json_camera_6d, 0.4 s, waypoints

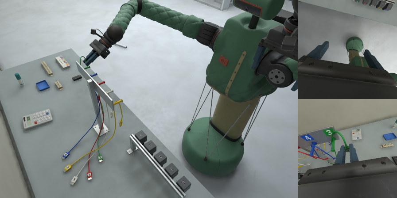R -318 -189 1053, -69 73 -4, -61 -55 57, 14. L 353 -69 578, 0 72 70, -59 -56 58, 110. Base. Camera 901, 1 -72 -70
{"right": {"position": [-0.318, -0.189, 1.053], "rotation": [-0.391, -0.412, -0.823, -0.612, -0.552, 0.567], "gripper": 0.014}, "left": {"position": [0.353, -0.069, 0.578], "rotation": [-0.805, 0.411, -0.429, -0.594, -0.563, 0.575], "gripper": 0.110}, "base": [0.000, 0.000, 0.000]}

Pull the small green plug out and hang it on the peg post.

{"right": {"position": [-0.325, -0.108, 1.111], "rotation": [-0.388, -0.412, -0.824, -0.611, -0.554, 0.565], "gripper": 0.008}, "left": {"position": [0.354, -0.067, 0.577], "rotation": [-0.805, 0.411, -0.429, -0.594, -0.563, 0.575], "gripper": 0.110}, "base": [0.000, 0.000, 0.000]}
